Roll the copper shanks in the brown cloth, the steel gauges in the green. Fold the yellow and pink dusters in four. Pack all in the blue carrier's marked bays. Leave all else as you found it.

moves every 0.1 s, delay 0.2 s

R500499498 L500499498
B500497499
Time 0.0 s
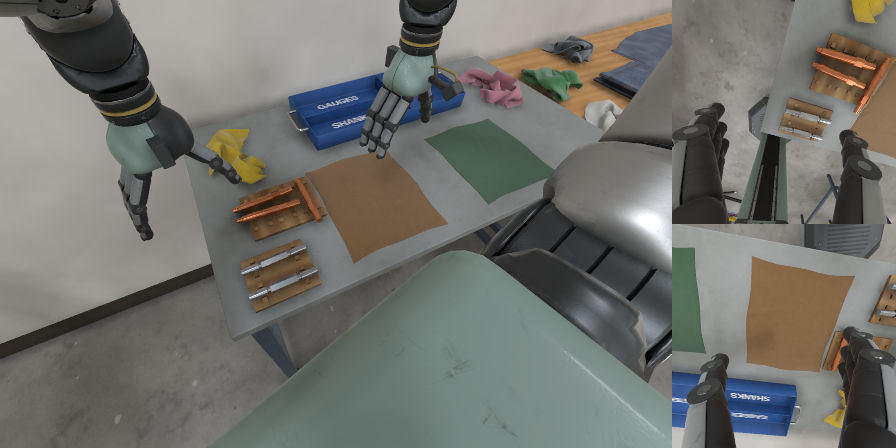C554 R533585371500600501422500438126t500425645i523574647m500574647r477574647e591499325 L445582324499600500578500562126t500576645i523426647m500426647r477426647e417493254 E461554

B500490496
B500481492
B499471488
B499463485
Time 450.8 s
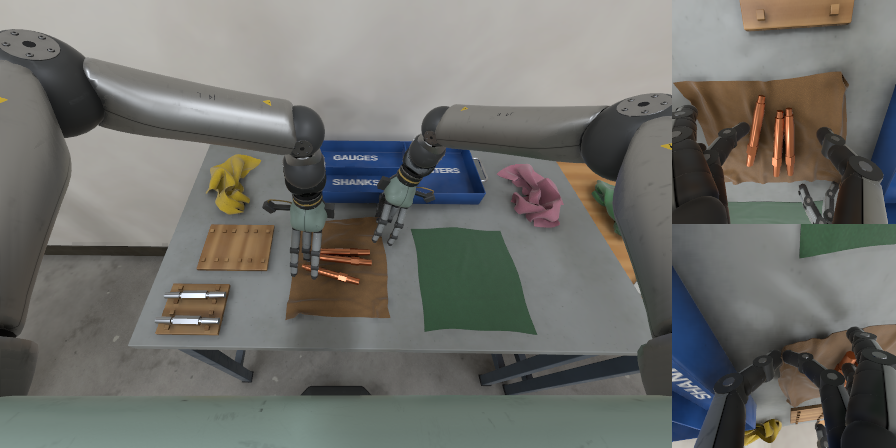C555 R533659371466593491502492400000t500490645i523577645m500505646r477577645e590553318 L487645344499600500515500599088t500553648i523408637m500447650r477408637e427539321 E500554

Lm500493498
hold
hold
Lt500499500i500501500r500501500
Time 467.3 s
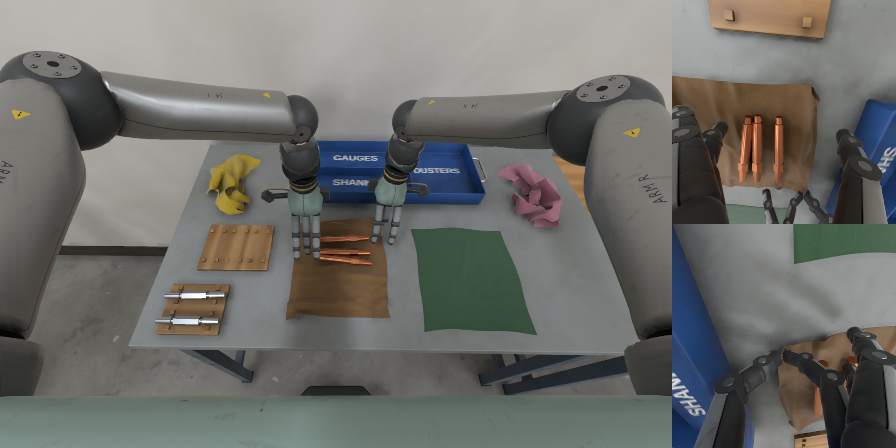C555 R533659370486599491500491400000t500490645i523577645m500505645r477577645e579550321 L485648357501600500501500600126t500573646i523401632m500427647r477402633e428544322 E500554

Lt500493503i500499499m500512504r500503503
Lt500498500i500497497m500502500r500500499
R500499499500500499500 L499500499m500500499r500499499
L498500500t500494501i500498498m500509502r500502502
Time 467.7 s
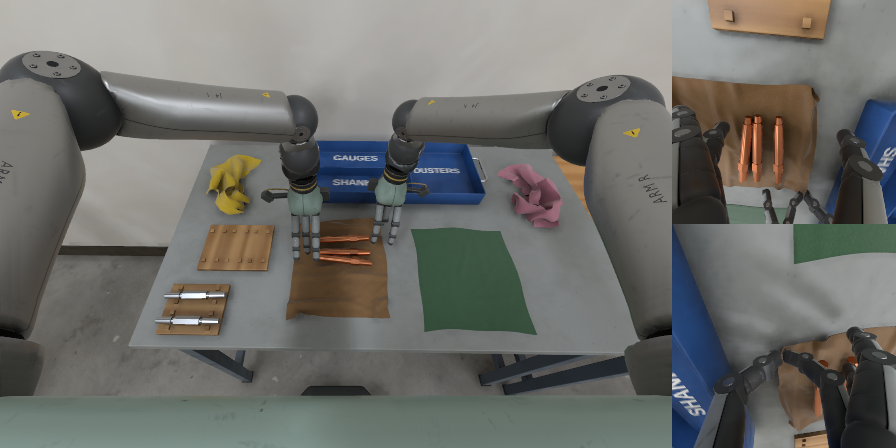C555 R533659370486599491500491400000t500490645i523577645m500505645r477577645e579550321 L485648357501600500501500600123t500572646i523401633m500431648r477399630e428544322 E500554

L498500500t500501498i500496496m500498498r500499499
R500499499500500499500 L498500500t500498498m500500498
L498501499t500498498m500499497r500499499
R500499498500500499500 L497501499t500497499m500502499
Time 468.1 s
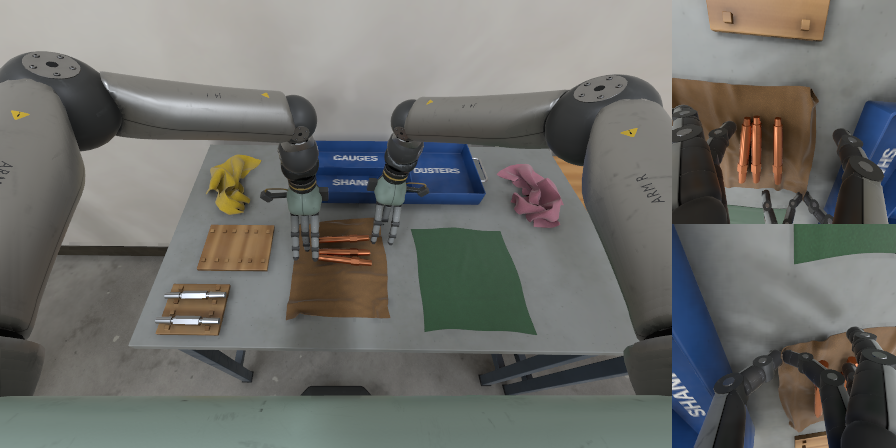C555 R533659370487599491500491400000t500490645i523577645m500505645r477577645e578550321 L484648357501600500501500600113t500568647i523403634m500437649r477398630e428544321 E500554

R500499498500500498500 L497500500t500496500m500504500
L497500500t500496500m500505500
R500499499501500499500 L497501500
R500500499501500498500 L497501500t500497500m500504500
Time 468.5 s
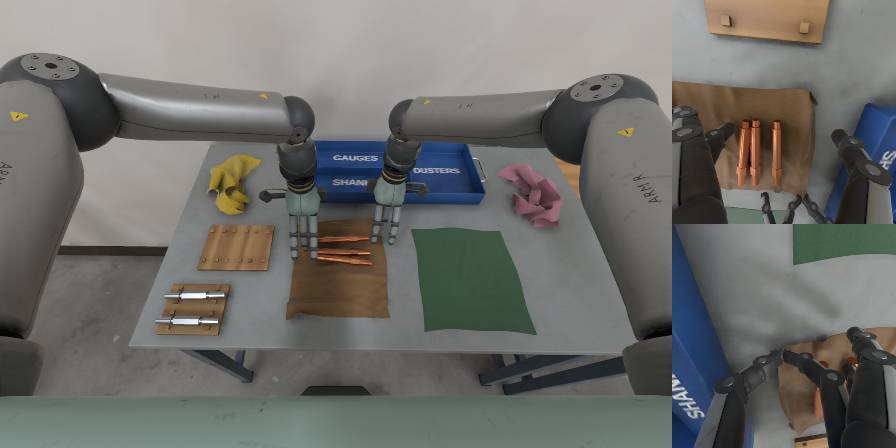C555 R533659370489599491500491400000t500490645i523577645m500505645r477577645e577550321 L483649357501600500501500600111t500565645i523402633m500436647r477400631e427544321 E500554

R500499499500500498500 L497501500t500496500m500505500
L497501500501500501500t500493500m500505500
R500499498500500498500 L497501500t500491500m500505500
L497501500500500500500t500492500m500505500
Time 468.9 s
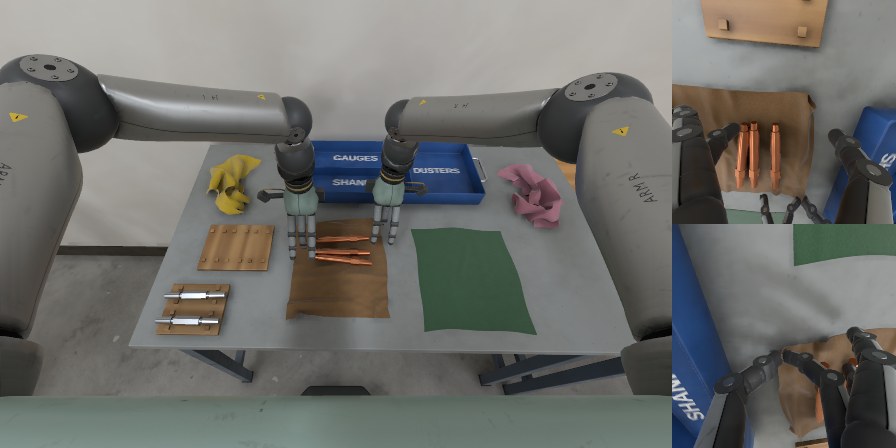C555 R533659370491599491500491400000t500490645i523577645m500505645r477577645e575550322 L482649358501600500501500600102t500561645i523402633m500442647r477399631e426545321 E500554

R500499499500500498500 L497501500t500493500m500505500
L497501500t500494500m500505500
R500499499500500499500 L497500500t500494500m500505500
R500499498500500498500 L496500500t500495500m500505500
